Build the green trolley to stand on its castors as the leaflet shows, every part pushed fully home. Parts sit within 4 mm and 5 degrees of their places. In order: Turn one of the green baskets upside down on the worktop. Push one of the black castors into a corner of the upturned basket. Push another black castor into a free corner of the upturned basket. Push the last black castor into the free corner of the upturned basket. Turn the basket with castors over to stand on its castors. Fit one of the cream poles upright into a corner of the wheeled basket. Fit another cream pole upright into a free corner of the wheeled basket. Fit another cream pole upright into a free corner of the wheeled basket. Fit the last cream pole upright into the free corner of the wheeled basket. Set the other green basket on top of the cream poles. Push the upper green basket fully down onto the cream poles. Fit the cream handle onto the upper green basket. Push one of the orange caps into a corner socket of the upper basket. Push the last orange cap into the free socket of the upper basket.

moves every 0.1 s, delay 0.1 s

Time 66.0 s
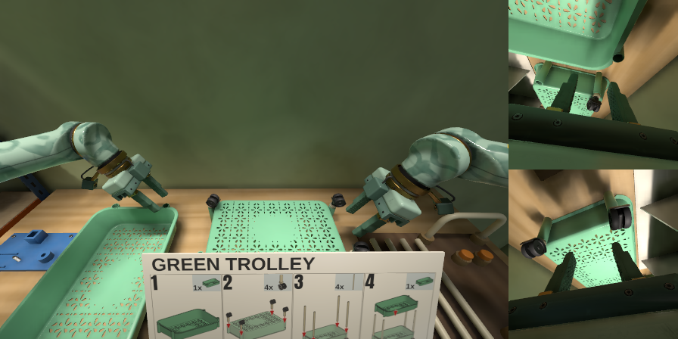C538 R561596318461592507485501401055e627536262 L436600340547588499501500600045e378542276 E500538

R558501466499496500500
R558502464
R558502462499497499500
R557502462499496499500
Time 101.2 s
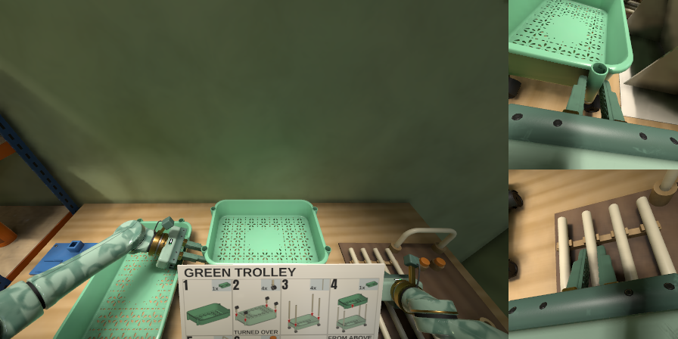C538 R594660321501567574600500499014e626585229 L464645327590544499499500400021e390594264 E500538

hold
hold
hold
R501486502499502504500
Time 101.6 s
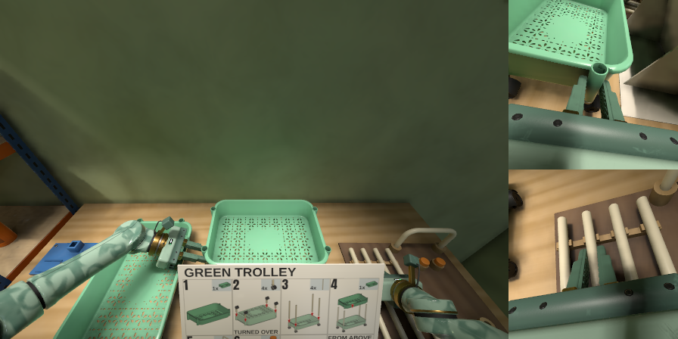C538 R594660321501567574600500499014e626585229 L464645327590544499499500400021e390594264 E500538

R503469504498504509500
R504455506497506512500
R503448507496507514500
R500444508495508516500
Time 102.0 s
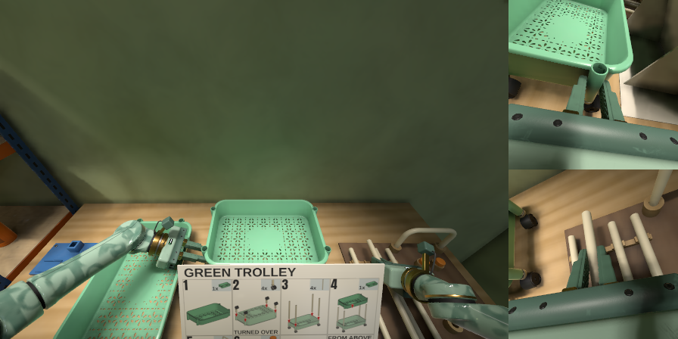C538 R595646323497569572599513492014e631575230 L464645327590544499499500400021e390594264 E500538

R495443510493510518500
R485448510490513520500
R476455510487515522500
R470461510486516524500
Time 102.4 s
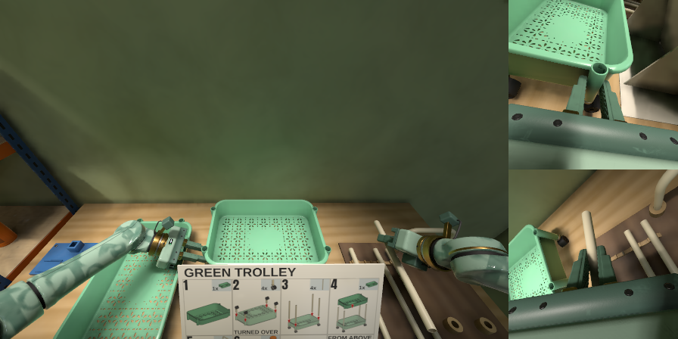C538 R591624327489575565588537472014e636559234 L464645327590544499499500400021e390594264 E500538

R466462510485517524500
R465463510484517524500
R465463510484516524500
R465463510485517524500
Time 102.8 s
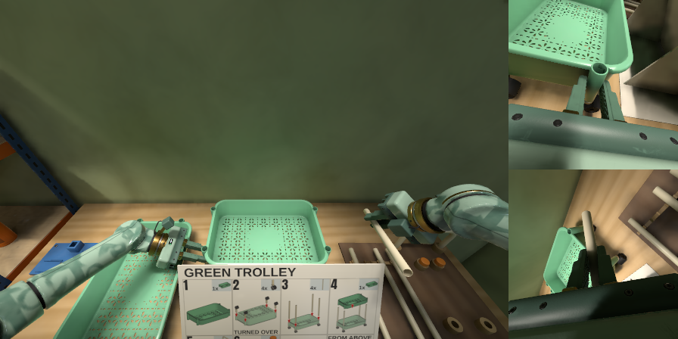C538 R576606332473582550556556439014e632566245 L464645327590544499499500400021e390594264 E500538

R465464510485517524500
R461467511485516523500
R457472513486515520500
R452480514487513516500
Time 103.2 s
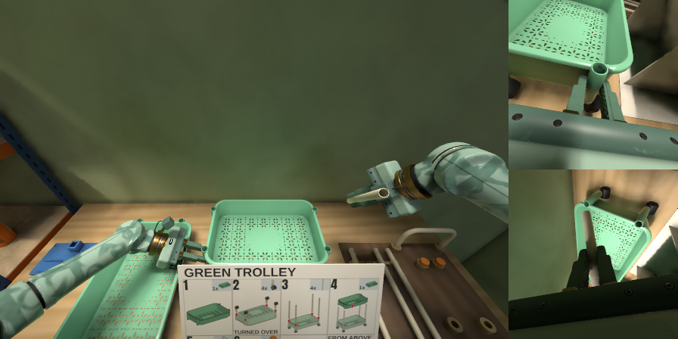C538 R561593336458581542524554419014e628569256 L464645327590544499499500400021e390594264 E500538

R449488515489510513500
R447496515491508509500
R446502515492507507500 L500500499500499500500
R446506515493506506500
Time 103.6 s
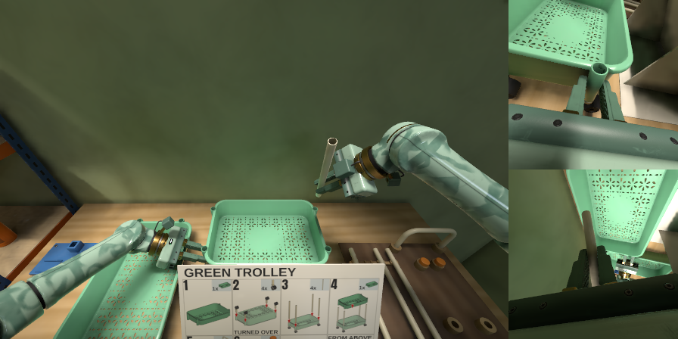C538 R539590343450579535503542409014e616572273 L464645327590544499499500400021e390594264 E500538

R447508514493505505500
R447511514493505505500e457512525
R447512515493506506500
R447513515493506506500
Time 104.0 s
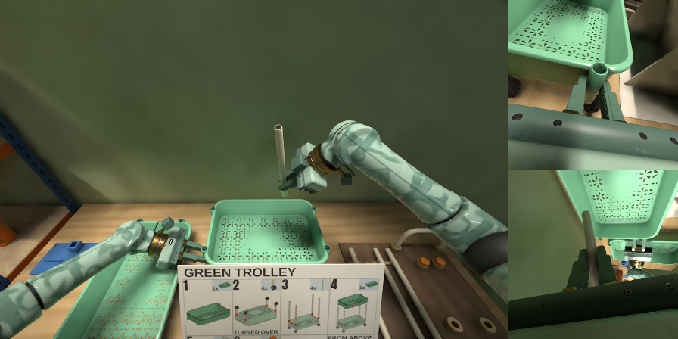C538 R516594349447579530493531405014e598576287 L464645327590544500499500400021e390594264 E500538

R447514515494506505500
R447515515494506506500
R447515515493506506500
R447514515493506506500
